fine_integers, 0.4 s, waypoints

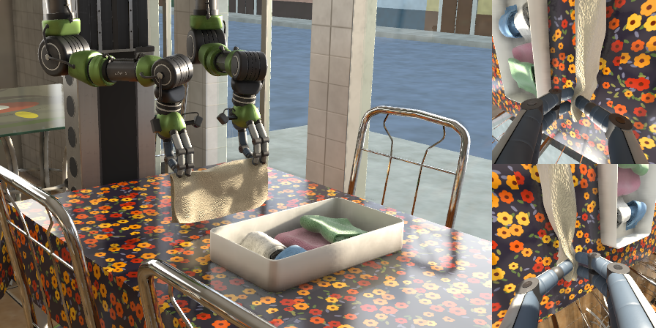R 449 -75 926, 45 0 -89, 89 0 45, 2, tips 0 -9 144, 12 10 146, -12 10 146. L 447 143 926, 45 0 -89, -89 0 -45, 1, tips 0 9 144, 12 -9 147, -12 -10 147. Base. Camera 1882 -880 1391, -79 55 -26, 57 82 2
44903,-7513,92621,19583,19651,4647,221,0,-949,14432,1151,980,14638,-1151,984,14583,44733,14301,92578,-19628,19548,-4686,131,0,918,14440,1151,-862,14719,-1152,-983,14686,0,0,0

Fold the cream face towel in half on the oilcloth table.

41789,-7614,89229,19587,19639,4664,0,0,1567,12964,1152,-1195,13561,-1151,-912,13661,41795,14426,89278,-19621,19553,-4684,0,0,-1675,12976,1152,1423,13552,-1151,1191,13611,-50,-4,0
